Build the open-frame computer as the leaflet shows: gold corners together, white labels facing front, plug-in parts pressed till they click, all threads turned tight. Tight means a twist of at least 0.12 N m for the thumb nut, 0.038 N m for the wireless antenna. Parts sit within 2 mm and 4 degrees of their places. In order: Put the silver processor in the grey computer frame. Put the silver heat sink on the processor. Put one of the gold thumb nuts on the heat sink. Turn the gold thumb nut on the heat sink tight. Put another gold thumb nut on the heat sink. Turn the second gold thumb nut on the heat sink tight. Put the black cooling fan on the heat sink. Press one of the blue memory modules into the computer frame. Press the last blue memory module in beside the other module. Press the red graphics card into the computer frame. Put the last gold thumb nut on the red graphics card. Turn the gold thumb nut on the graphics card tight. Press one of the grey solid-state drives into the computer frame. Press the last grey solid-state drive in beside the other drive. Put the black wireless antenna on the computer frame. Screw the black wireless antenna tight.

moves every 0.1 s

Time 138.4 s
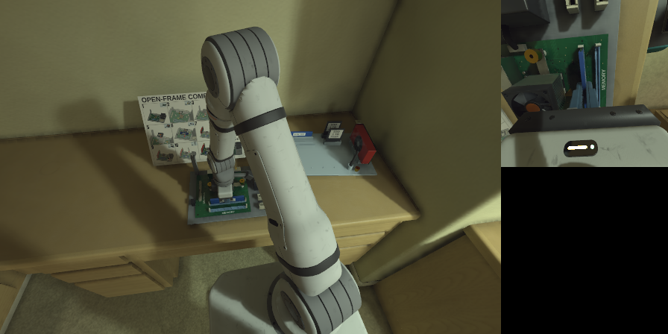C549 R475682364499600500512501401006e494538332

R499497500
hold
hold
R499498500500500500511
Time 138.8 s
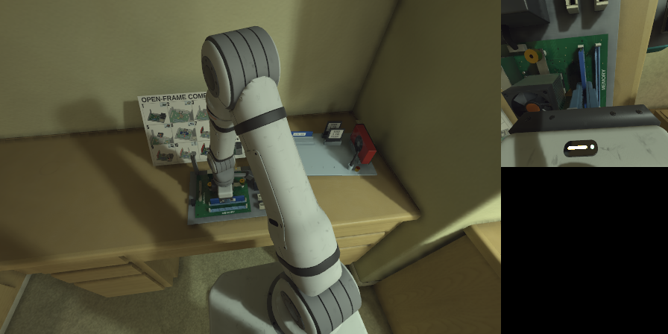C549 R475682363499600500512500401006e494538332

R499499500
hold
hold
hold
hold
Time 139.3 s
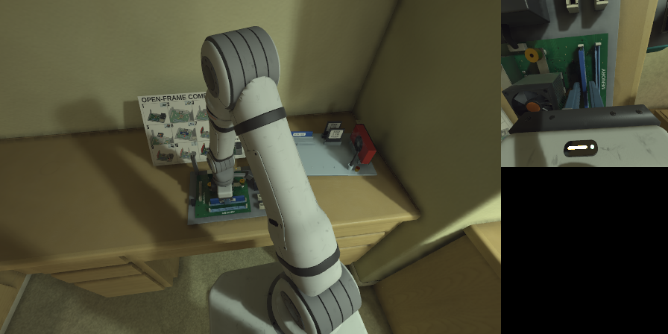C549 R475682364499600500512500401017e494538332

hold
hold
R501490500
R501477500
R502465502
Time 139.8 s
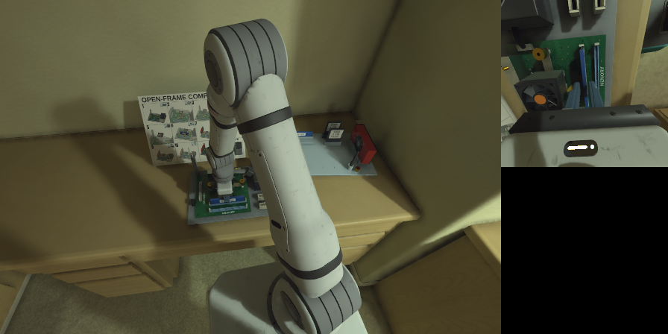C549 R475676364499600500512500401017e496535329

R506459506
R515460517
R525466529500501500503
R531476537499502500500
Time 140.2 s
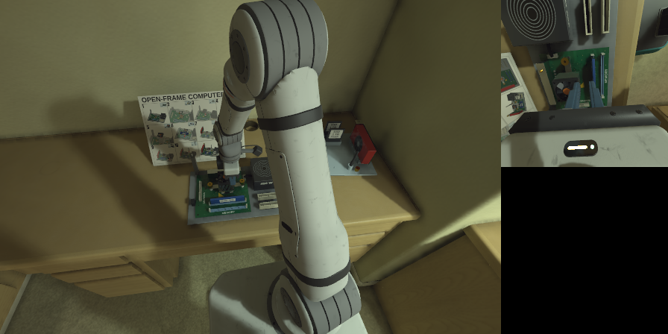C549 R483659373499600500511501401017e505527322

R533483540
R535489540500501499500
R536492541501502499500
R536496541
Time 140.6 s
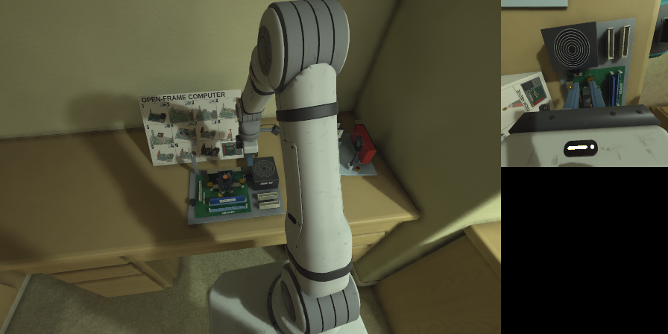C549 R498655391499600500509500400020e514529327

R536498542500501500500
R536500542500501500500
R536501542500502499500
R536503541
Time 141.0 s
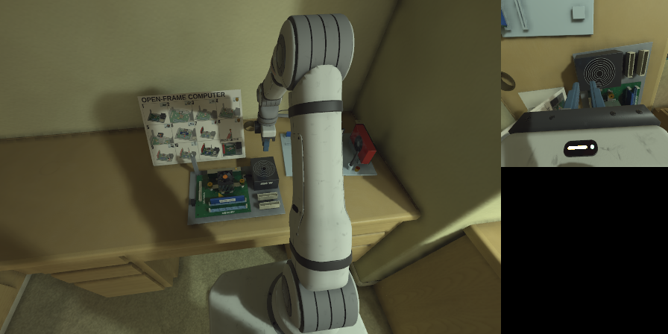C549 R513655409499600499507499400020e521535338

R535504541
R535505542501501500500
R536507542501502500500
R536509541
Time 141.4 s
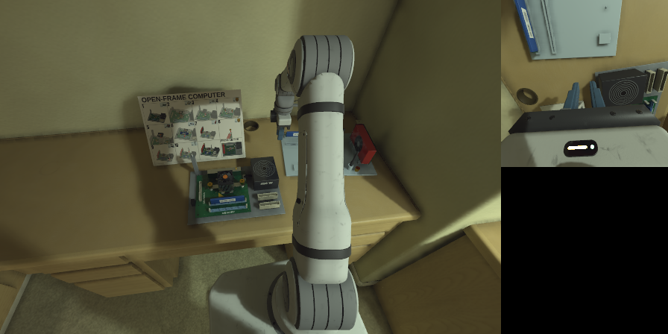C549 R529657427499600500505500400020e528546349

R535510540500501499500
R535511540500502499500
R534514540
R534517540501501500500
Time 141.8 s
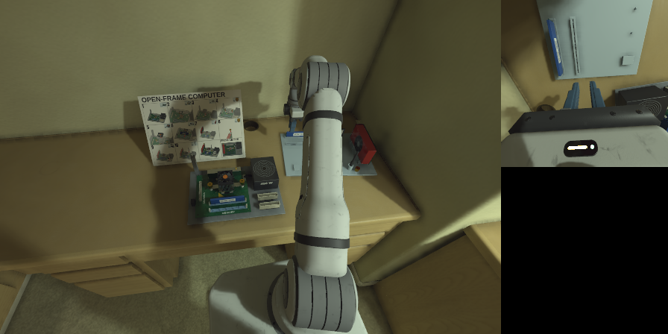C549 R544663445500600499503499400020e536562360

R533520539501502500500
R529523534
R525525529501501499500
R516523519
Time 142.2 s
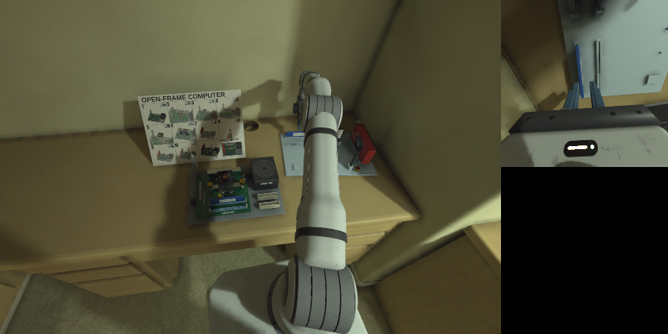C549 R556673459500600500501500400020e543587369

R508520509
R503511503
hold
hold
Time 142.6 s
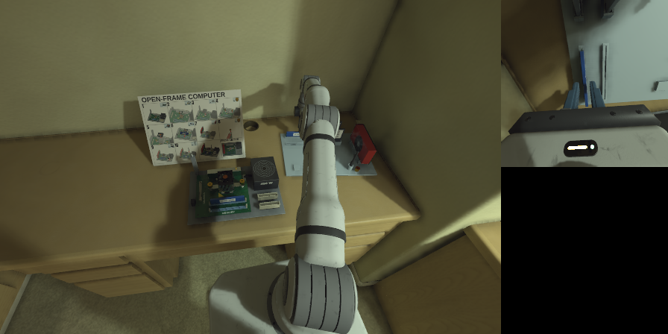C549 R557677460500600500501500400020e544596371

hold
R499500500
hold
hold
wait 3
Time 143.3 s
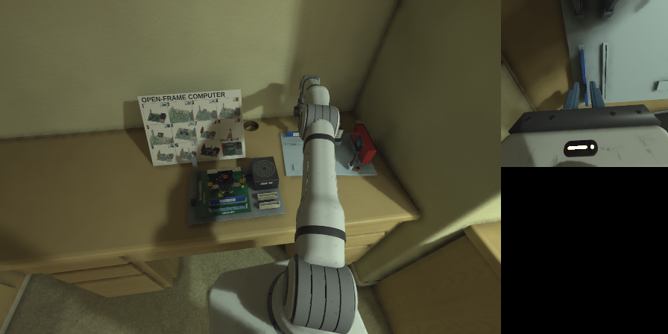C549 R557677460500600500501500400020e544596371

R500506500
R499512500500499500500
R499514500
R499512500
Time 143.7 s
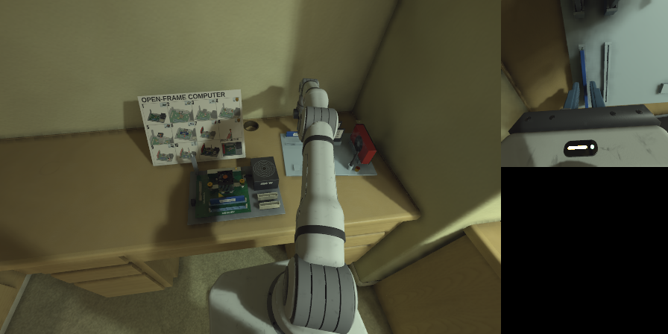C549 R557681460500600500502500400020e544598371

R500510500
R500506500
hold
R500500500
